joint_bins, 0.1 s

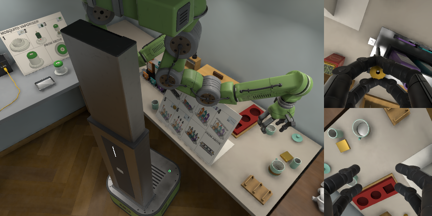R joints 69 -14 70 60 113 156 -87, 228 -579 236, 0 0 -100, -65 76 0, 56, tips 18 -36 146, 18 36 147, -18 36 147, -18 -36 146. L joints -32 -14 39 89 118 150 67, 384 8 152, 0 0 -100, -12 99 0, 0, tips 19 1 144, 18 -5 145, -18 -2 144, -18 4 146. Torso joints 830. Base. Camera -528 -538 1039, 54 38 -75, 57 -82 -1

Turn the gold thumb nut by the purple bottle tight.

128 128 128 128 128 128 128 115 128 128 128 128 128 128 128 128 128 128 128 128 128 124 135 123 131 124 90 0 128 128 128 128 128 128 128 128 128 128 128 128 128 128 128 128
